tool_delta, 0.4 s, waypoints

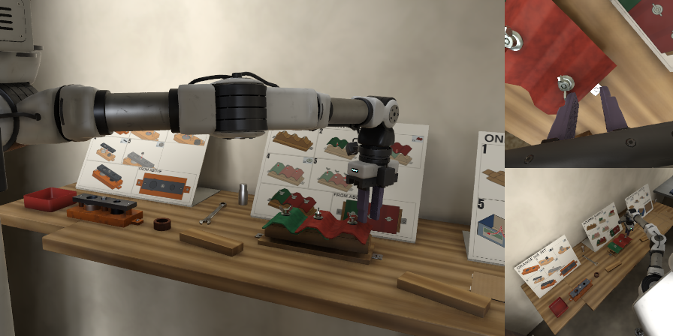R 262 307 910, 0 100 0, 83 0 56, 30. Base. Camera 396, 1 22 97, 100 -3 0

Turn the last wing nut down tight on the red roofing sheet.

R520477500500500490501 B500500500
